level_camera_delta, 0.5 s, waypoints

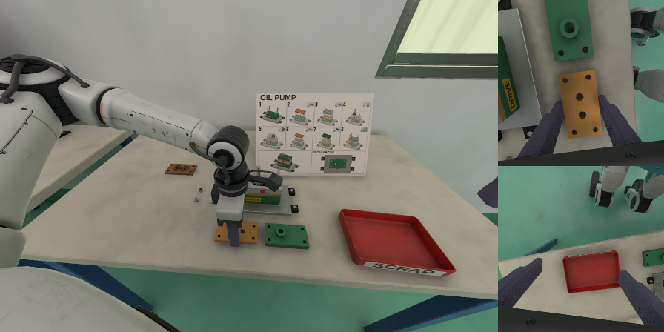R 370 156 112, -1 100 0, -92 -1 40, 128. L -33 411 243, 0 100 0, -7 0 -100, 58. Base. Head 24 38. Camera 429, 0 62 78, 100 0 0

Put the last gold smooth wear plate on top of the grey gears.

R500500500 L501472500500500500490 E500500
